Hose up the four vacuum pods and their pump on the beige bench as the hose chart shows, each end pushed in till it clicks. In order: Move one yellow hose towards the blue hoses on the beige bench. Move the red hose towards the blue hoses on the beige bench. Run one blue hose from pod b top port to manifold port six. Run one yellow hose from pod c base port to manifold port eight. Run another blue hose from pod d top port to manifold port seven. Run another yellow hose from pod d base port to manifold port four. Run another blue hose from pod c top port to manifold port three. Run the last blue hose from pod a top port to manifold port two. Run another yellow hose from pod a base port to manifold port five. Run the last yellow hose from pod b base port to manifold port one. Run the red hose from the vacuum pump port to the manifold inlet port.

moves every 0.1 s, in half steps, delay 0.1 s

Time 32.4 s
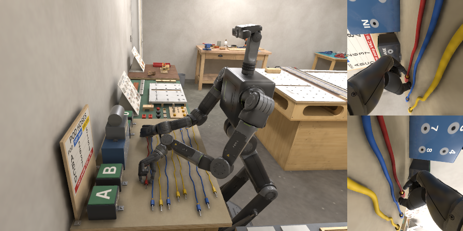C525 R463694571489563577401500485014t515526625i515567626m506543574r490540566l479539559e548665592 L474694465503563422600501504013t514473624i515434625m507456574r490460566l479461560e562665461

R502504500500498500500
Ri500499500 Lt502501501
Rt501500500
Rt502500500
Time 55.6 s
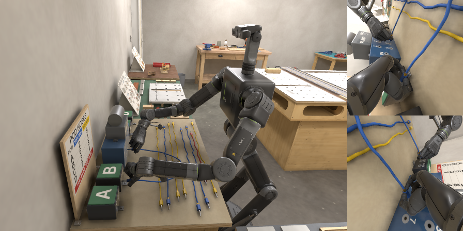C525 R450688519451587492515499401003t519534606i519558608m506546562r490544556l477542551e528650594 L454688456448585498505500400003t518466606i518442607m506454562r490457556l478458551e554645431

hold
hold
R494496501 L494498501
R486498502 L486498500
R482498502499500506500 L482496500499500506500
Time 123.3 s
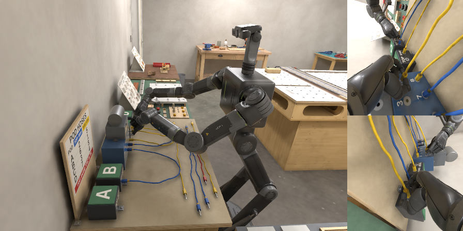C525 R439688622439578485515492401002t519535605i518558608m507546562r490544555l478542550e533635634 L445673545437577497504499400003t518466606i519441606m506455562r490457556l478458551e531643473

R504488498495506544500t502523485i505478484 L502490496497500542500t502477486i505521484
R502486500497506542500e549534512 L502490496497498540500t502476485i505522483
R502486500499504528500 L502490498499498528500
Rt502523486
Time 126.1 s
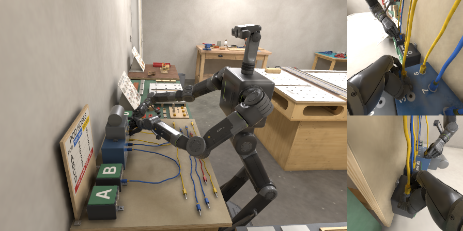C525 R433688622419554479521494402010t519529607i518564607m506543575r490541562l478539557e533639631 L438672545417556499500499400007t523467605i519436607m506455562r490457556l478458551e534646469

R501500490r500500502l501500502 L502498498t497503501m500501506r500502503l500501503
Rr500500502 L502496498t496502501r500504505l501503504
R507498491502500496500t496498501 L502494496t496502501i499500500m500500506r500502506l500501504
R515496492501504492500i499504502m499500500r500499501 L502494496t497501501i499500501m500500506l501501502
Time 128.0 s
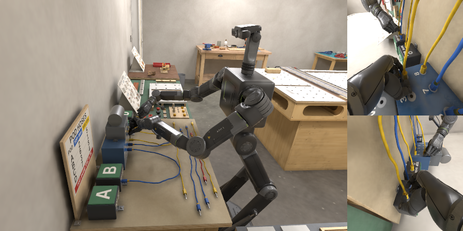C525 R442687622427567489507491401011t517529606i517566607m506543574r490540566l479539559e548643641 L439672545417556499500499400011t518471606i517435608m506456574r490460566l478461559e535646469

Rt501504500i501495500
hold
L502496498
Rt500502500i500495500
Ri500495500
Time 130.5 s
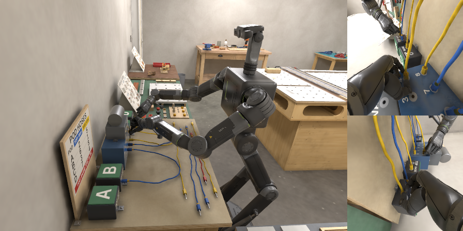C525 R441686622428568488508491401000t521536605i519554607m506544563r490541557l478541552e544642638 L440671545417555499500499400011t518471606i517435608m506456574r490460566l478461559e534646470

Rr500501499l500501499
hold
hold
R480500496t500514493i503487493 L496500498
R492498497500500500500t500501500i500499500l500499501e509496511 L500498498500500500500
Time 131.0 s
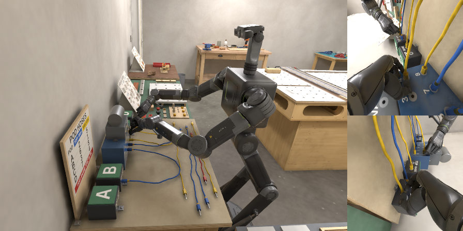C525 R440686622428568489508491401000t521535605i519554606m506544563r490542556l478542551e543642638 L440671545417556499500499400011t518471606i517435608m506456574r490460566l478461559e534646470

R498498498t500499500i500501500r500499501e511494513 L502498498
R500498498t500498500i500502500 L504498498
R500498496t499497501i499503501
Rt499496501i499504501
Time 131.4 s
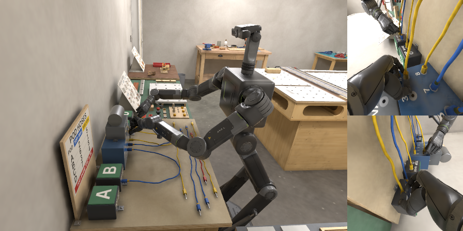C525 R440686622428568488508491401000t522535604i519554605m506544563r490541557l478541552e545641640 L440671544417556499500499400011t518471606i517435608m506456574r490460566l478461559e535647469

R500496496500500500500t497491502i498511502m500499504r500500502l501499502 L502494498
Rt496490502i498513502m500498507r500499506l501498503
R506502499500500502500t496493502i499509502m500498507l501499505 L502494500
R512508499500500504500t498500501i500502501m500500506r500500503
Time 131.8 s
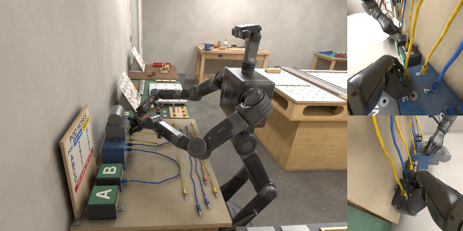C525 R440686622428568488508491401015t518525606i517567607m506542569r490540562l479539555e545641640 L440671545417556499500499400011t518471606i517435608m506456574r490460566l478461559e535647469

R512508501t499503500m500501505r500500502l500500503 L504496498
Ri500498500r500500502
R502498498l500500502
Rt500501500r500500502
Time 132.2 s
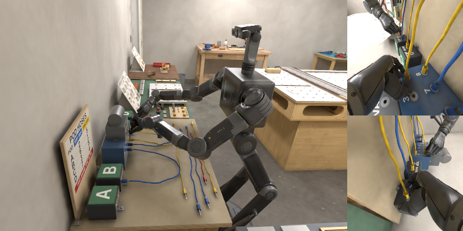C525 R442687623427567488508491401012t517527607i518566608m506543574r490540564l478539558e547642640 L440671545417556499500499400011t518471606i517435608m506456574r490460566l478461559e535647469

Rr500500502
hold
Rt500502500i500497500
Rt500505500i500495500
hold
Ri500495500
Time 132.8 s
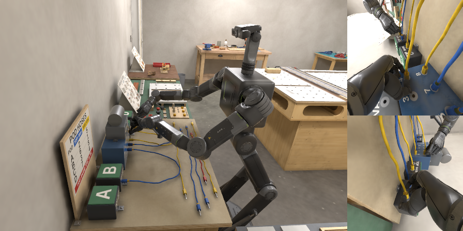C525 R442687623427567488508491401007t517531607i518562608m506543574r490540566l478540559e547642640 L440671545417556499500499400011t518471606i517435608m506456574r490460566l478461559e535647469

Ri500495500
Rt500501500i500495500
Rt500502500i500495500
Rt500503500i500495500
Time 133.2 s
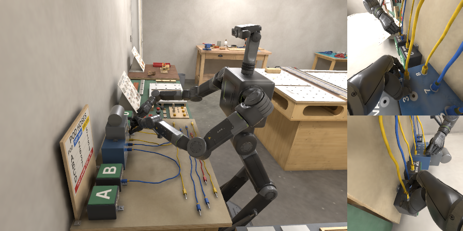C525 R442687623427567488508491401002t517534607i518557608m506543574r490540566l478540559e547642640 L440671545417556499500499400011t518471606i517435608m506456574r490460566l478461559e535647469

Rt500504500i500500499
Rt500499499i500498499
Rt501509494i502489493m500500499r500500498l501500499
Rt503518488i505480487m500500497r500500497l500500498
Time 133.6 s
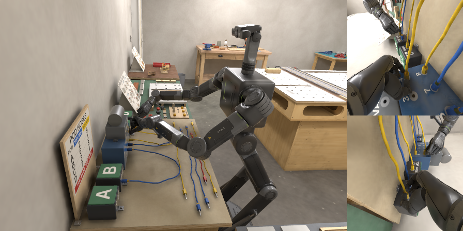C525 R442687623427567488508491401000t517536607i518557608m507543574r490540566l478540559e547642640 L440671545417556499500499400011t518471606i517435608m506456574r490460566l478461559e535647469

Rt504524483i506476481l501500497
R498496498m500500497r500500497
R492496497t504525483m500500497r500500497l501501498
R486496496m500500497r500500497l500500498
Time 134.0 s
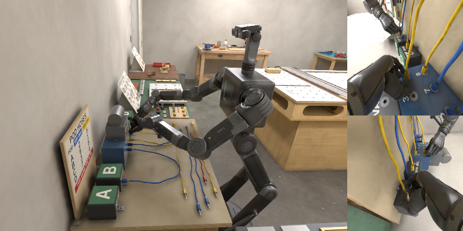C525 R442687622427567488508491401000t517535606i519555609m507544571r490540563l479540556e547642640 L440671545417556499500499400011t518471606i517435608m506456574r490460566l478461559e535647469

R482496496t504525482i506475480m500500497r500500497l500500498
R474494495
R470494495m500500497r500501497l500501498
R466494494
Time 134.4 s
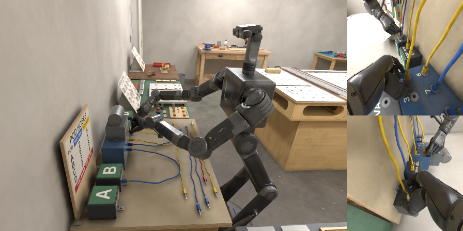C525 R441687622427568488508491401000t518536606i519556608m507544567r491540560l479540554e545642639 L441670545417555499500499400011t518471606i517435608m506456574r490460566l478461559e535647469

R470496495m500500497l500501498
R478494496m500501498r499501499l500501498
R478494498
hold
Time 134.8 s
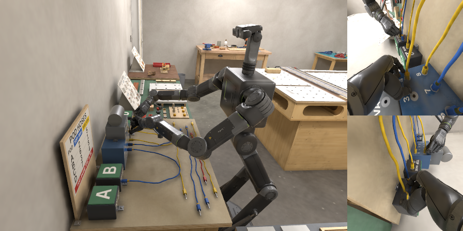C525 R438687622427568488508491401000t520535606i519555607m507544564r490541557l478541552e542641637 L441670545417555499500499400011t518471606i517435608m506456574r490460566l478461559e535647469

R478494498i505476482m500501499r500501499
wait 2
R486494498t501523485i504478485m500500501r500501500l500500501 L498500498t499502500i500499500
R496496498500500500500t499512493i501490493m500499505r500499502l501498502 L500498498
R498496498t498497498i499506499m500497508r500499505l501497505 L502498498
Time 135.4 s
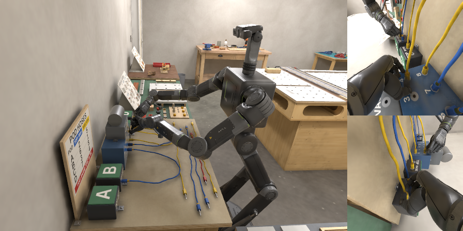C525 R438687622427568488508492401000t520535606i519555607m507545563r490542556l478542551e541641637 L441670545417555499500499400011t518472606i517435608m506456574r490460566l478461559e535647469

R502498496t497491501i497512500m500499507r500498509l501498507
Rt496489503i493515502m500500506r500499507l500499506 L502496498
Rt496490503i496509501m500501504
Rt498495500i498502500r500500502
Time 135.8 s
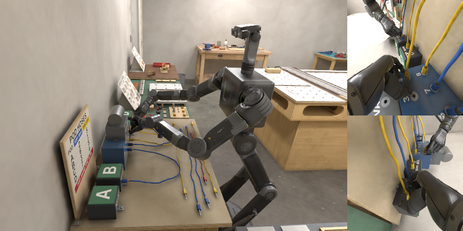C525 R438687622428568488509491401013t518528607i518567608m507544572r490540565l479539559e542641638 L441670545417556499500499400013t517473606i517434608m506456574r490460566l478461559e536647468

Rt500500499l500500501
R502496498t501502499 L502496498
R506488499500502500500i500499500 L506490499500498502500
R524466499500506500500 L527472495502492500500
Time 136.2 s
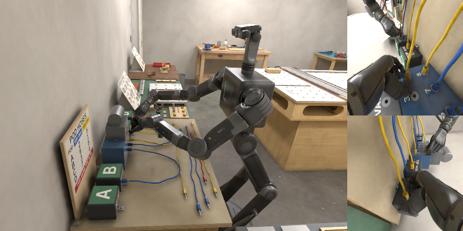C525 R438687622428568488509491401015t517526606i517567608m507544574r490540566l478539560e542641638 L441670545417556499500499400013t517473606i517434608m506456574r490460566l478461559e536647468

R546444499502514498500t500501500 L551454490502482498500
R567438498502526498500 L570452470504466496500
R576442491502538498500e602468578 L578462451504450496500
R576454483500542498500e592448575 L580476433506444497500e560550505
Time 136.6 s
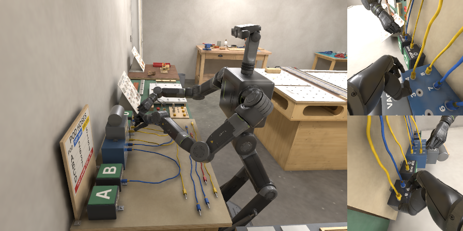C525 R445679622428569496499493400013t517527606i517567608m507544574r490540566l478539560e555641647 L449663542418556490511500401013t517473606i517434608m506456574r490460566l478461559e541653468

R571464478500540498500e573438563 L577484424506444497500e544530481
R569474474498536496500e562458541 L576492416507446495500e541526476
R568478470498534498500e558490519 L574498412505450494500e557536494
R568482470500536498500e561526497 L577502408505450494500
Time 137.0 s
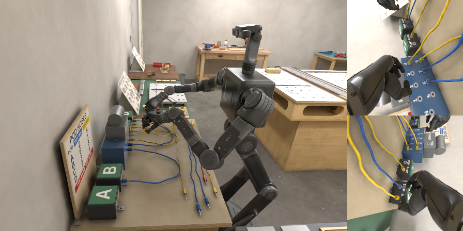C525 R460672620431570516471494404013t517527606i517567608m507544574r490540566l478539560e571630660 L465660527428560465547504412013t517473606i517434608m506456574r490460566l478461559e552661465

R567488473500536498500e561554475 L580506402504452496500
R569490478500536498500e561572459 L582508395504452496500
R567494477502536496500e558576450 L581514392502454496500
R567498475502534496500 L577516390503454494500
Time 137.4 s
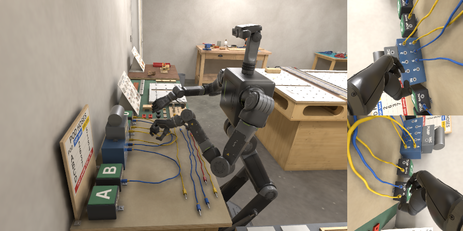C525 R474669615437571531450494414013t517527606i517567608m507544574r490540566l478539560e583639656 L481661508444563446572506431013t517473606i517434608m506456574r490460566l478461559e566668463

R563502473502534496500 L575518390503458494500
R563508473502532496500 L575520388505458494500
R561508473502530496500 L575524388502460496500
R561510473502528496500 L573524388502462496500
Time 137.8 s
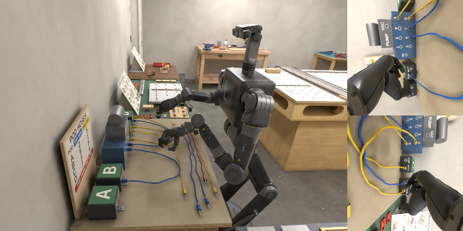C525 R489670610448572547430496429013t517527606i517567608m507544574r490540566l478539560e595655642 L498665483466567434591505458013t517473606i517434608m506456574r490460566l478461559e585671454

R560514471502528496500 L571526387502464496500
R556518470502528498500 L569528387503464494500e580482449
R550522469502528498500 L569532389503464494500e583476447
R548526471502526496500 L567534389502464496500
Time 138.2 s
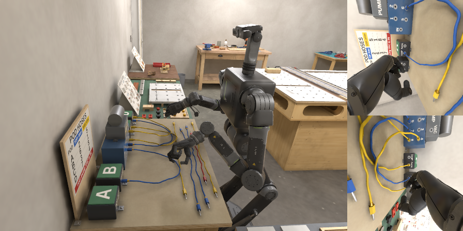C525 R500672605458572555419497442013t517527606i517567608m507544574r490540566l478539560e602661631 L512669463482569430598504479013t517473606i517434608m506456574r490460566l478461559e597669447

R550530471502526496500 L567538389504466496500
R554532472502524498500 L565542393504466496500
R555534474500524498500 L560546398502468496500
R553536480500522498500e554496452 L553550409500472496500
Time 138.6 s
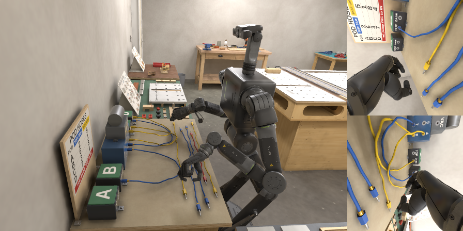C525 R511678600470572562410499457013t517527606i517567608m507544574r490540566l478539560e612666616 L526677441500572430600502502013t517473606i517434608m506456574r490460566l478461559e615662437

R538542486500514498500e541490476 L538550434500482498500
R523542493502506498500e531490491 L523546458500490500500
R508528497e517492496 L510528481
Re506496499
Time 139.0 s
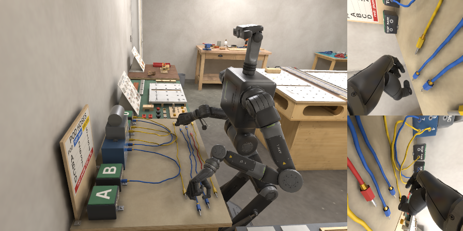C525 R520686597477572566406500467013t517527606i517567608m507544574r490540566l478539560e621665609 L535687427511572432599501516013t517473606i517434608m506456574r490460566l478461559e626656435

hold
hold
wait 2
R498500504 L496500504
R493502505 L492500503
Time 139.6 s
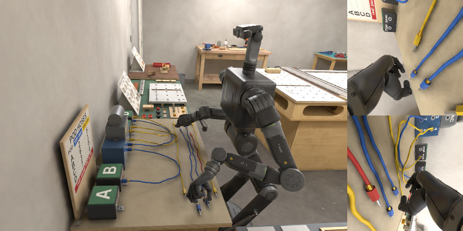C525 R520687596477572566406500467013t517527606i517567608m507544574r490540566l478539560e621664609 L535688426511572431599501517013t517473606i517434608m506456574r490460566l478461559e627656434

L494500503
hold
hold
hold
R500514502501508494500 L496512500500510498500
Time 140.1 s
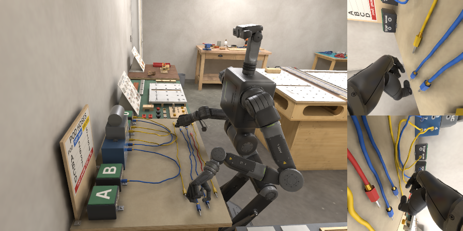C525 R520688597477572566406500467013t517527606i517567608m507544574r490540566l478539560e621664609 L535688426511572431599501517013t517473606i517434608m506456574r490460566l478461559e626656435

R502530502503512490500e483512488 L494524499500520498500
R500536500503510492500e486508496 L494532497500518500500
R498534502 L492528499
R498526502 L486520500500504500500
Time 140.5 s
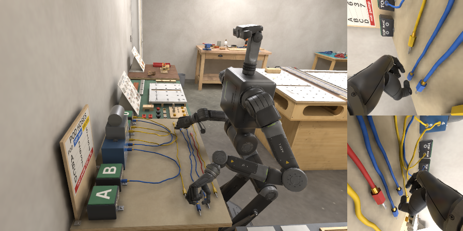C525 R521692597484572568404505472013t517527606i517567608m507544574r490540566l478539560e619666608 L534692426505572431600500507013t517473606i517434608m506456574r490460566l478461559e628653432

R500520502 L480510502
R498510502 L480504500500504500500
R498504502 L482502500
L492502499
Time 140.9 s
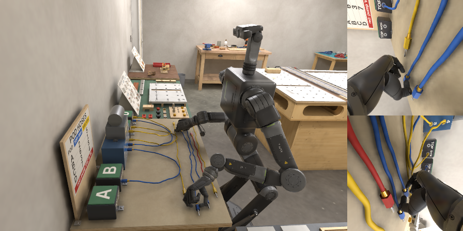C525 R521696597484572568404505473013t517527606i517566607m507544574r490540566l478539560e619666608 L531695426503572431600500505013t517473606i517434608m506456574r490460566l478461559e626654432

L504502500
L510504503
L506504503500502500500
hold
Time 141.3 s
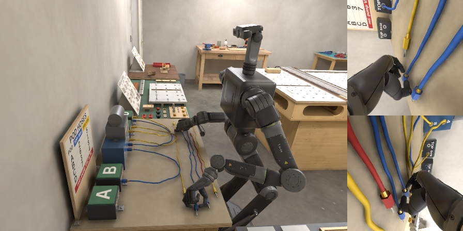C525 R520696597484572568404505473013t517527606i517566607m507544574r490540566l478539560e619666608 L531696426503572431600500504013t517473606i517434608m506456574r490460566l478461559e627654432

Rt501500500
hold
Ri500500501
hold
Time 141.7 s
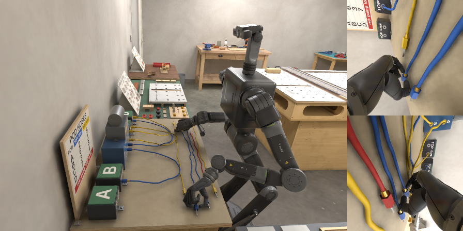C525 R521696597484572568404505473013t517527606i517567607m507544574r490540566l478539560e619666608 L531696426502572431600501504013t517473606i517434608m506456574r490460566l478461559e627654432

Rt500505500i500495500 Lt501495500i501505500
hold
Ri501495500 Li500505500
Ri501495500 L500502500i500505500
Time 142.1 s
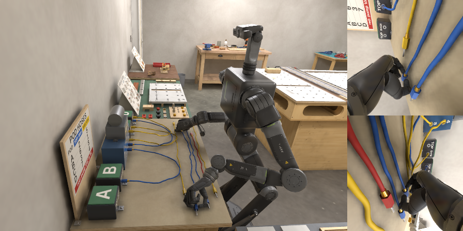C525 R520696597484572568404505473008t517531607i518563608m507544574r490540566l478539560e619666608 L531696426502572431600501504007t518469606i518437608m506456574r490460566l478461559e627654432

Rt501502500i501495500 Lt500498500i500505500
Rt501502500i499500500 Lt500503500i500501500
Rt501508496i501491496m500500499r500500498l500500499 Lt501493496i502509495m500500499r500499498l501500499
Rt503518490i504483490m500500497r500500497l501500497 Lt502483491i504517489m500500497r500500497l501500497
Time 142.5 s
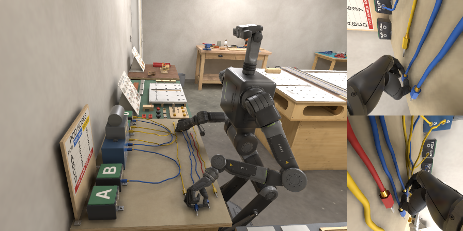C525 R521696597484572568404505473005t517532607i518560608m507544574r490540566l478539560e619666608 L531696426502572431600501504007t517470606i518439608m506456574r490460566l478461559e627654432

R498502500t504525484i506477484 Lt503476487i505521485
Ri505477484m500500497r500500497l501501497 L498500502m500500497r500500497
R498498500m500500497r500500497l501501497 L498496502i505521487m500500497r500500497l500500498e499496494
R498492500t503525483m500500497 L498492502i505521486m500500497l501499498
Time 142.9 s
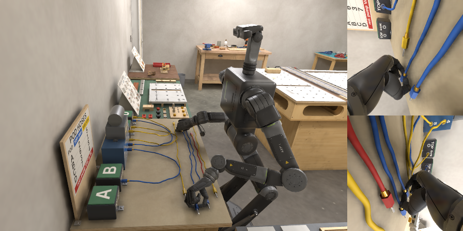C525 R521696597484572568404505473003t518533607i519558608m507544570r490540562l479540556e619666608 L532696426502572431600500504002t518466605i518441607m506456570r490460562l479461556e627654432

R498484500t503526482i505477483m500500497r500500497l500500498 L498482502m500500497r500500497l501499498
R498472500t502523485i504479486m500500497l500500498 L498472502t501483490i504518488m500500497l500499498
R498462500t501518489i503483490m500500497r500501497l500500498 L498462502t500488494i503514492m500500497r500499497l500500498
R498456498t501514492i502486493m500500497r500501497l500501498 L498454502t499491496i502511494m500500497l500500498
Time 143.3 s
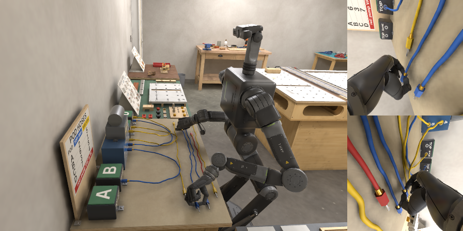C525 R521691597484572568404505472003t518533608i519558608m507544566r490540559l479540553e618666608 L532692426502572431600500503002t519465606i518442608m506456566r490460559l479460553e627653430

R498462498t501513492i502487493m500500497l500501498 L498460504t499491495m500500497r500499497l500499498
R498478500r499501498 L498478504
hold
Rm500501499r499501499l500501499 L498498500m500499499r499498499
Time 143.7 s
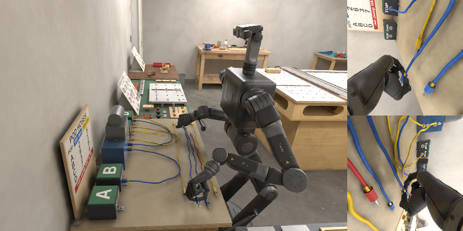C525 R521686597484572568404505473003t517533607i522558608m507544563r490541557l479541551e617667607 L532687426502572431600500503002t518466606i518442608m507456563r490459556l479459551e626652429

hold
hold
hold
R494494501500498498500 L496494502
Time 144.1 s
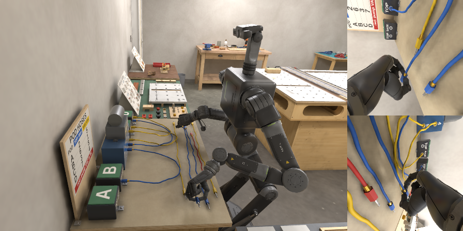C525 R521686597484572568404505473003t517533607i522558608m507545562r490542556l478542551e617667607 L532687426502572431600500504003t518466606i518442608m506455563r490457556l478459551e626652429

R482468498502492498500 L491464507500508500500
R464438494504484496500 L480432516502518500500
R437422487507474495500t503513493r500501500 L456414531504530500500e460472449
R415422482509466493500 L430414546504540502500e434478446
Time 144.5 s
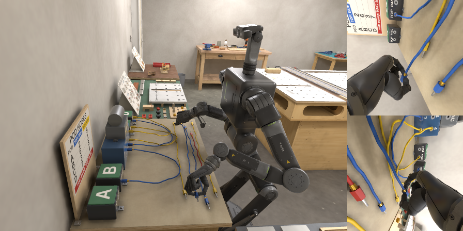C525 R516679596480570568406507466003t517533607i522558608m507545562r490542556l478542551e612668607 L529678428496573431600501496003t518466606i518442608m506455563r490457556l478459551e625650426

R415432482509460493500 L416430567504548502500
R429446484509456493500t503515491i500485490 L416448585506552503500t500488494i503514492
R449464486509454495500t503518490i500483489 L428466604507552505500t501485492i504516490
R459480485509458495500t503521488i501481487 L438480616507548505500t501483490i504518488
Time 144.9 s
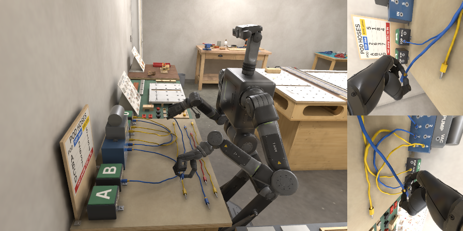C525 R500666592465567565420515442004t519533607i520558608m507545562r490543556l478542550e589672611 L512665442474574438593503464003t518466606i518442608m506455563r490457556l478459551e610648418

R458494483509462495500t502523485i504480485 L440492622506544505500t502481488i505520486
R448502480506466497500t503525483i505478484 L434498619506540505500t502479487i505521484
R440508479506468497500t503526482i505477483 L428500619506538505500t502478486i505522483
R438510477504468496500 L426502618507536505500
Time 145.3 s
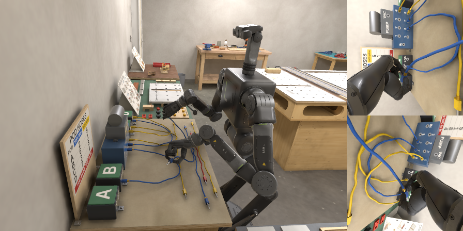C525 R491665588451565558438521424004t520533608i518557608m507545562r490543556l478542550e579669618 L500664466455575451579507439002t519466605i518442608m506455563r490457556l478459551e594654423

R438512477504468496500 L426502618507536505500
R440512479504470496500 L428502617507536505500
R442512479504470496500 L428502617507536505500
R442512477504468496500 L428502617507536505500
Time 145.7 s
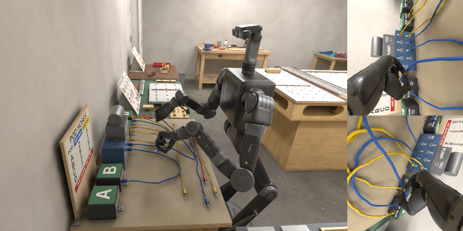C525 R478667583441564550456526414004t521533608i518557608m507545562r490543556l478542550e569666621 L485664489443575466562511422002t519465605i519442608m506455563r490457556l478459551e577659433

R440514477504466496500 L427502614507538505500
R438518477504466496500 L427504614509540505500
R436526477505462493500 L423506612512544503500
R436536479503460488500t501527481 L423510606514550500500
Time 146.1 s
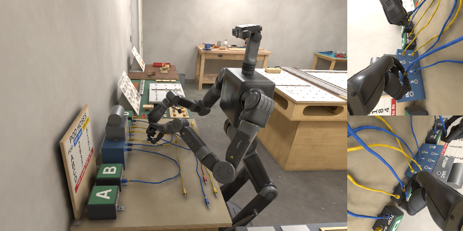C525 R465671578433564537477530407004t521533608i518557608m507545562r490543556l478542550e559662624 L470665513435574486539517410002t519465605i519442608m506455563r490457556l478459551e561658443

R440552481504460482500 L429518591515554492500e413446524
R444568483505464476500 L435528575516552486500e421454539
R451564486503474476500 L444530550514540485500e438468547
R461550490502486482500 L455528527510526487500
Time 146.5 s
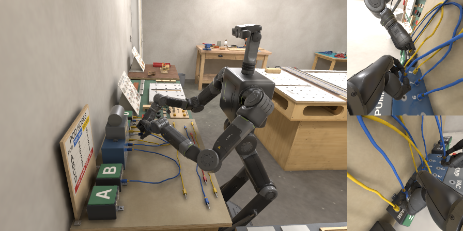C525 R453683574435572523505534406004t520533608i518557608m507545562r490543556l478542550e547656623 L456669531440579514508523403002t519465605i519442608m506455563r490457556l478459551e544649449

R479528494501494490500 L473518511
L492506503502504496500
R502498498t500525482i505478484 Lt501480488i505522484
Rt499521485i504482487r500501499 Lt500484491i504518487m500499499r500499499l500499499
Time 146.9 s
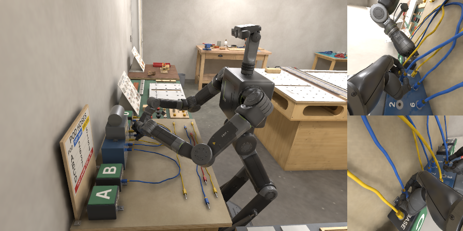C525 R449689573439576520512534407004t520533608i518557608m507545562r490543556l478542550e541654619 L451673533445581521501526403002t519465605i519442608m506455563r490457556l478459551e538646455

Rt499517489i503485490m500501498r500501498l500501499 Lt500488494i503515490m500499498r500499498
Rt498513492i502489493m500501499 Lt499492496i502512493r500499499
Rt499513492r500501500 Lm500501500
R504496498i502488493m500499501r500500501l500500501 L506498499m500500501
